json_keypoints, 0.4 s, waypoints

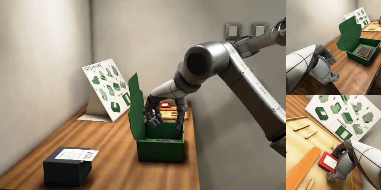R 633 -612 21, 2 0 -100, 100 1 2, 60, tips 12 11 134, 25 87 135, 6 88 136, -11 89 131. L 573 302 203, -3 -27 -96, -91 41 -9, 40, tips 14 -22 134, 25 -79 135, 7 -79 135, -11 -79 131. Base. Camera 538 1118 463, 12 -97 -22, -99 -13 -1
{"right": {"points": [630.8, -612.1, 141.1, 593.1, -612.3, 20.3, 673.4, -611.7, 22.0], "thumb": [12.1, 10.8, 134.0], "index": [24.8, 87.1, 135.2], "middle": [6.4, 87.6, 135.5], "ring": [-11.1, 88.7, 131.3]}, "left": {"points": [576.7, 334.6, 318.4, 545.9, 314.5, 200.3, 600.5, 289.6, 205.7], "thumb": [13.9, -22.3, 134.4], "index": [24.8, -78.7, 135.2], "middle": [6.7, -78.9, 135.2], "ring": [-11.1, -79.5, 131.1]}, "base": [0.0, 0.0, 0.000]}

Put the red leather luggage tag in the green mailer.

{"right": {"points": [630.4, -612.2, 139.4, 603.7, -612.2, 18.7, 662.8, -611.8, 20.1], "thumb": [13.1, 15.9, 134.0], "index": [24.8, 79.4, 135.2], "middle": [6.3, 79.6, 135.5], "ring": [-11.0, 80.8, 131.3]}, "left": {"points": [576.8, 334.5, 318.5, 545.9, 314.3, 200.4, 600.8, 289.3, 205.8], "thumb": [13.8, -21.7, 134.4], "index": [24.9, -79.1, 135.1], "ring": [-11.3, -78.9, 131.1]}, "base": [0.0, 0.1, 0.000]}
